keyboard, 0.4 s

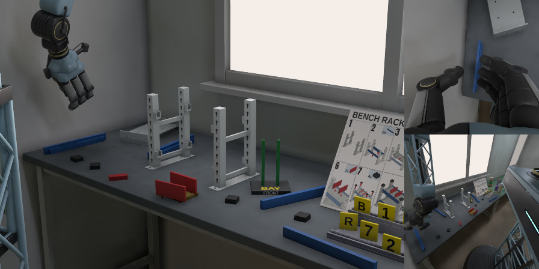R -415 425 1973, 8 85 53, 71 33 -63, 32, tips 0 -30 175, 30 26 178, 0 26 178, -30 26 178. Camera 604, 0 27 96, 100 1 0

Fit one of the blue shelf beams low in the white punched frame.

> a4 f49 w18 k14 q1 j4 x1 thumb 0 -3 1 index 0 2 0 middle 0 2 0 ring 0 2 0
